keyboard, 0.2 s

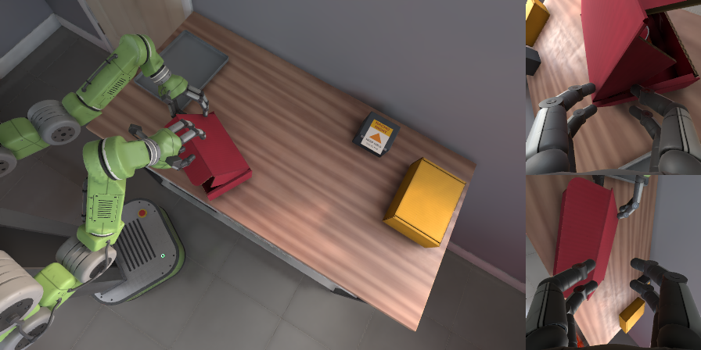R -143 699 310, 42 76 49, 46 -64 61, 49, tips 18 -33 146, 18 33 147, -18 33 147, -18 -33 147. L -163 849 480, 56 74 -37, -83 50 -27, 49, tips 18 31 146, 18 -33 147, -18 -33 147, -18 33 147. Base. Camera 947, 7 95 31, 100 -7 0

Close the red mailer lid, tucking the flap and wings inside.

R> a12 f8 w16 k1 e8 j2 L> z9
